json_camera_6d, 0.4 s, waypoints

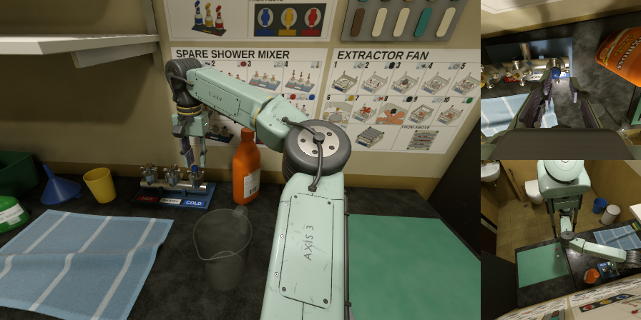R -134 1 631, 0 85 53, 97 12 -19, 31. Base. Head 10 32. Camera 491, 0 -85 -53
{"arm": {"position": [-0.134, 0.001, 0.631], "rotation": [0.226, -0.514, 0.827, 0.974, 0.122, -0.190], "gripper": 0.031}, "base": [0.000, 0.000, 0.000], "head": [0.182, 0.560]}

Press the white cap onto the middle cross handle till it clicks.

{"arm": {"position": [-0.025, 0.039, 0.554], "rotation": [0.226, -0.513, 0.828, 0.974, 0.124, -0.189], "gripper": 0.034}, "base": [0.000, 0.000, 0.000], "head": [0.182, 0.560]}
